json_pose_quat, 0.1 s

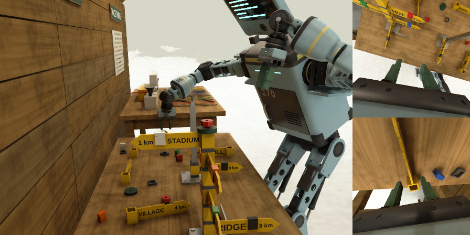R 412 -637 86, -5 -30 -95, 99 -17 1, 44. L 429 296 454, 27 -9 -96, -30 -95 1, 47. Base. Camera 1137 1162 610, -39 -89 -23, -91 41 -4
{"right": {"position": [0.412, -0.637, 0.086], "rotation": [0.102, 0.756, 0.636, -0.116], "gripper": 0.044}, "left": {"position": [0.429, 0.296, 0.454], "rotation": [0.025, 0.978, -0.151, 0.144], "gripper": 0.047}, "base": [0.000, 0.000, 0.000]}

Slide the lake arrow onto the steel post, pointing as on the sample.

{"right": {"position": [0.411, -0.645, 0.085], "rotation": [0.099, 0.761, 0.630, -0.117]}}
